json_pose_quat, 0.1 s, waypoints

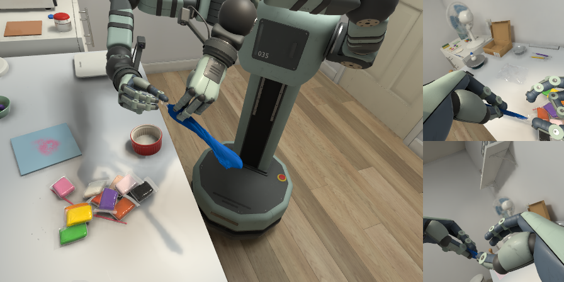R 562 -149 275, 7 100 1, 96 -7 26, 20, tips 13 23 104, 19 56 105, 6 56 105, -8 33 56. L 574 -95 280, 21 -42 -88, -91 -41 -3, 0, tips 5 -34 104, 18 -34 102, 7 -47 108, -8 -36 47. Camera 950 95 623, -68 -21 -70, -40 91 11
{"right": {"position": [0.562, -0.149, 0.275], "rotation": [0.411, -0.446, -0.544, -0.580], "gripper": 0.020, "thumb": [0.013, 0.023, 0.104], "index": [0.019, 0.056, 0.105], "middle": [0.006, 0.056, 0.105], "ring": [-0.008, 0.033, 0.056]}, "left": {"position": [0.574, -0.095, 0.280], "rotation": [0.121, 0.812, -0.530, 0.211], "gripper": 0.000, "thumb": [0.005, -0.034, 0.104], "index": [0.018, -0.034, 0.102], "middle": [0.007, -0.047, 0.108], "ring": [-0.008, -0.036, 0.047]}}

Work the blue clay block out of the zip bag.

{"right": {"position": [0.557, -0.146, 0.270], "rotation": [0.411, -0.447, -0.544, -0.579], "gripper": 0.021}, "left": {"position": [0.574, -0.096, 0.280], "thumb": [0.015, -0.061, 0.092], "index": [0.015, -0.027, 0.099], "middle": [0.004, -0.028, 0.097], "ring": [-0.008, -0.035, 0.048]}}
